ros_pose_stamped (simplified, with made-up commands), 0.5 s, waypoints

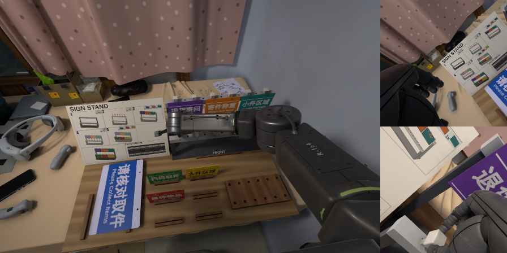R 601 -28 218, 0 -11 -99, 100 0 0, 8, tips 13 25 104, 13 52 105, 5 38 53, -9 35 47, -18 35 43. L 266 386 582, 0 0 -100, -100 0 0, 81, tips 13 10 103, 18 -89 104, 3 -90 105, -11 -90 102, -24 -88 86. Base. Head -8 50. Camera 129 -9 822, 63 -9 -77, -14 -99 0
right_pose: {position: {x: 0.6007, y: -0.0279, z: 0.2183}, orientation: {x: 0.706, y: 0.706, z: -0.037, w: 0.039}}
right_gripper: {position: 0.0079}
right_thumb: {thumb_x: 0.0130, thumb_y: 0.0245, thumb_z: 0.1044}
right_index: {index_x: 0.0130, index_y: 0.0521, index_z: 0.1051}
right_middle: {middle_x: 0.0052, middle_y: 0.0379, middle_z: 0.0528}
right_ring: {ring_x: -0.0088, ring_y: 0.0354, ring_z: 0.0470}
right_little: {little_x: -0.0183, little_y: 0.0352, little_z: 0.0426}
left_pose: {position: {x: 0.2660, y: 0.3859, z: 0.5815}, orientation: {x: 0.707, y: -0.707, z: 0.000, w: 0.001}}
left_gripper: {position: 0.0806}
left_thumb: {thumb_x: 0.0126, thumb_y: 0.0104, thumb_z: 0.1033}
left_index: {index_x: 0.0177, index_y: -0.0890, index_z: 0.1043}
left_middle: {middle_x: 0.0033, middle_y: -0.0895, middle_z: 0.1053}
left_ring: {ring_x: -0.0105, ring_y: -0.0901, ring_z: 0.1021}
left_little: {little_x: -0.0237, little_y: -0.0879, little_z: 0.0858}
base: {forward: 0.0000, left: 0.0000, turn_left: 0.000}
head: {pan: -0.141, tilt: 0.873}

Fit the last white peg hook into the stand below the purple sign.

right_pose: {position: {x: 0.6007, y: -0.0285, z: 0.2062}, orientation: {x: 0.706, y: 0.706, z: -0.038, w: 0.039}}
right_gripper: {position: 0.0000}
right_thumb: {thumb_x: 0.0139, thumb_y: 0.0370, thumb_z: 0.1005}
right_index: {index_x: 0.0149, index_y: 0.0411, index_z: 0.1021}
right_middle: {middle_x: 0.0052, middle_y: 0.0379, middle_z: 0.0527}
right_ring: {ring_x: -0.0089, ring_y: 0.0356, ring_z: 0.0468}
right_little: {little_x: -0.0180, little_y: 0.0352, little_z: 0.0425}
left_pose: {position: {x: 0.2660, y: 0.3858, z: 0.5815}, orientation: {x: 0.707, y: -0.707, z: 0.000, w: 0.000}}
